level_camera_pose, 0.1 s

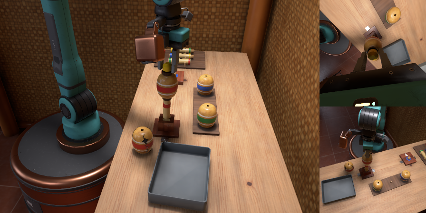R 23 376 761, -1 100 0, 87 0 -49, 36. Camera 616, 0 56 83, 100 0 0
R506594440499600500587500451036

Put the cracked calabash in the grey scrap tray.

R506594440500600500599500510035
